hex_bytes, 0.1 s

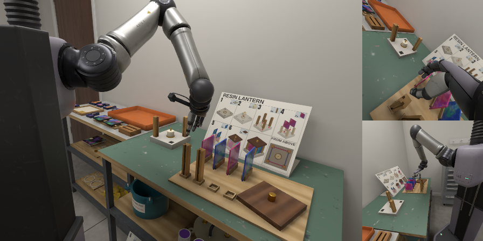R 44 257 688, -24 97 10, 34 -1 94, 38, tips 12 14 105, 20 65 105, 5 65 105, -9 34 56. Base. Camera 438, 1 31 95, 100 -4 0

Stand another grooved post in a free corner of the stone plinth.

7427867F47C383A8C9856800800800800800800800800800800800800800800800
